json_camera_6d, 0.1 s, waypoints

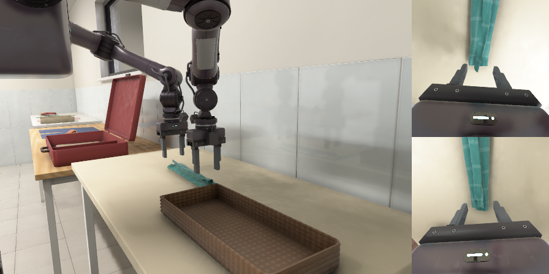R 4 94 907, 3 99 16, 86 -10 49, 60. L -123 62 1122, 2 99 16, -86 10 -50, 60. Base. Camera 302, -3 -99 -16
{"right": {"position": [0.004, 0.094, 0.907], "rotation": [-0.504, -0.120, 0.855, 0.863, -0.104, 0.494], "gripper": 0.060}, "left": {"position": [-0.123, 0.062, 1.122], "rotation": [0.505, 0.125, -0.854, -0.863, 0.100, -0.496], "gripper": 0.060}, "base": [0.000, 0.000, 0.000]}

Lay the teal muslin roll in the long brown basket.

{"right": {"position": [0.004, 0.110, 0.904], "rotation": [-0.509, -0.128, 0.851, 0.860, -0.104, 0.499], "gripper": 0.065}, "left": {"position": [-0.118, 0.077, 1.119], "rotation": [0.504, 0.126, -0.854, -0.863, 0.105, -0.494], "gripper": 0.068}, "base": [0.000, 0.000, -0.001]}
